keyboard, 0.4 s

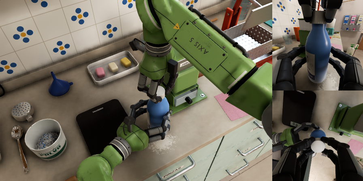R 27 488 416, 0 100 0, 68 0 73, 13, tips 19 -14 146, 18 16 145, -18 17 146, -18 -16 145. L 24 585 412, 64 11 76, 76 0 -65, 58, tips 18 38 146, 18 -37 146, -18 -36 146, -18 38 146. Camera 694, -5 75 65, 100 7 0

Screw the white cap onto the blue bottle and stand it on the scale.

R> e20 x13 thumb 0 3 -2 index 0 -4 -2 middle 0 -4 -2 ring 0 4 -3 L> x14
